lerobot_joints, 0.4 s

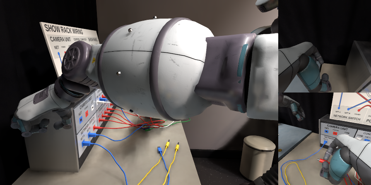R joints 103 45 -77 128 50 -65 88, 635 34 1002, -4 46 -89, 99 12 1, 0, tips 25 44 132, 28 69 135, 9 56 79. L joints 125 60 -97 95 67 -49 80, 886 320 1040, 20 -43 -88, -91 -42 0, 21, tips 24 -29 133, 25 -87 135, 8 -54 93. Torso joints 419. Base. Camera 589 768 1275, 9 -96 -26, -100 -9 -1
{"right_j1.pos": 103.0, "right_j2.pos": 45.2, "right_j3.pos": -76.9, "right_j4.pos": 127.8, "right_j5.pos": 50.1, "right_j6.pos": -65.3, "right_j7.pos": 88.3, "right_grip.pos": 0, "right_thumb_x.pos": 24.8, "right_thumb_y.pos": 43.9, "right_thumb_z.pos": 132.4, "right_index_x.pos": 27.8, "right_index_y.pos": 69.1, "right_index_z.pos": 134.9, "right_middle_x.pos": 8.8, "right_middle_y.pos": 56.0, "right_middle_z.pos": 78.6, "left_j1.pos": 124.7, "left_j2.pos": 59.7, "left_j3.pos": -97.4, "left_j4.pos": 94.9, "left_j5.pos": 67.0, "left_j6.pos": -48.7, "left_j7.pos": 79.8, "left_grip.pos": 18, "left_thumb_x.pos": 24.1, "left_thumb_y.pos": -28.9, "left_thumb_z.pos": 132.9, "left_index_x.pos": 25.2, "left_index_y.pos": -87.4, "left_index_z.pos": 134.8, "left_middle_x.pos": 8.3, "left_middle_y.pos": -54.0, "left_middle_z.pos": 92.7, "t1.pos": 418.8, "forward.pos": 0.0, "left.pos": 0.0, "turn_left.pos": 0.0}

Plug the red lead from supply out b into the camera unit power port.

{"right_j1.pos": 103.4, "right_j2.pos": 44.9, "right_j3.pos": -76.5, "right_j4.pos": 127.8, "right_j5.pos": 50.8, "right_j6.pos": -65.7, "right_j7.pos": 88.2, "right_grip.pos": 0, "right_thumb_x.pos": 24.8, "right_thumb_y.pos": 47.9, "right_thumb_z.pos": 131.4, "right_index_x.pos": 27.8, "right_index_y.pos": 64.1, "right_index_z.pos": 132.9, "right_middle_x.pos": 8.8, "right_middle_y.pos": 56.0, "right_middle_z.pos": 78.5, "left_j1.pos": 124.7, "left_j2.pos": 59.7, "left_j3.pos": -97.4, "left_j4.pos": 94.9, "left_j5.pos": 67.0, "left_j6.pos": -48.7, "left_j7.pos": 79.8, "left_grip.pos": 18, "left_thumb_x.pos": 24.1, "left_thumb_y.pos": -28.8, "left_thumb_z.pos": 132.9, "left_index_x.pos": 25.2, "left_index_y.pos": -87.4, "left_index_z.pos": 134.8, "left_middle_x.pos": 8.0, "left_middle_y.pos": -54.0, "left_middle_z.pos": 92.3, "t1.pos": 418.7, "forward.pos": 0.1, "left.pos": 0.0, "turn_left.pos": 0.0}
